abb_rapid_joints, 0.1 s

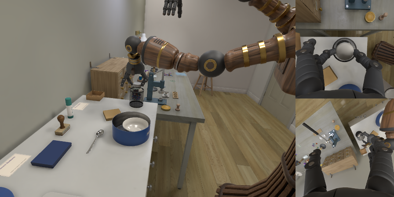R joints 111 -22 6 8 -115 -66, 666 26 1346, 0 0 -100, 0 100 0, 126, tips 0 -75 145, 23 74 147, 0 74 147, -23 74 147. L joints 60 4 41 -154 93 -160, 769 193 985, 14 -40 -91, -94 -35 0, 40, tips 0 30 145, 23 -79 145, 0 -28 146, -23 -80 145. Torso joints 805. Camera 298 905 1274, 44 -80 -40, -86 -51 7
T_ROB_R: MoveAbsJ [110.7,-22.0,5.8,8.4,-114.9,-65.8], vmax, fine, tool0;
T_ROB_R: g_MoveTo 126.1;
T_ROB_R: Set_thumb [0.0,-75.3,145.1];
T_ROB_R: Set_index [23.0,73.6,146.7];
T_ROB_R: Set_middle [0.0,73.6,146.7];
T_ROB_R: Set_ring [-23.0,73.6,146.7];
T_ROB_L: MoveAbsJ [59.9,4.3,40.5,-154.0,92.8,-160.3], vmax, fine, tool0;
T_ROB_L: g_MoveTo 40.2;
T_ROB_L: Set_thumb [0.0,30.2,144.9];
T_ROB_L: Set_index [23.0,-78.6,144.8];
T_ROB_L: Set_middle [0.0,-27.7,146.0];
T_ROB_L: Set_ring [-23.0,-79.7,144.7];
Set_torso [804.7];

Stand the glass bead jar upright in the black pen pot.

T_ROB_R: MoveAbsJ [112.7,-22.0,2.4,9.0,-113.3,-66.0], vmax, fine, tool0;
T_ROB_L: MoveAbsJ [58.9,4.3,39.7,-154.0,91.0,-161.0], vmax, fine, tool0;
T_ROB_L: g_MoveTo 25.4;
T_ROB_L: Set_thumb [0.0,12.3,139.9];
T_ROB_L: Set_index [23.0,-78.2,145.0];
T_ROB_L: Set_middle [0.0,-1.5,136.8];
T_ROB_L: Set_ring [-23.0,-79.3,144.8];
